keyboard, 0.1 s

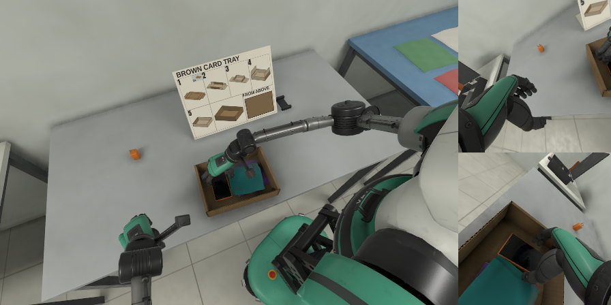R -64 761 335, 0 100 0, -96 0 -28, 72, tips 15 4 124, 24 90 125, 6 90 125, -10 40 66, -21 39 60. L -234 621 110, 1 100 0, 69 -1 -73, 60, tips 15 -9 124, 21 -84 125, 4 -84 125, -13 -85 122, -28 -87 109. Base. Camera 1601, -3 86 51, 100 4 0

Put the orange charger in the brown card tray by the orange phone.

R> d2 r12 w1
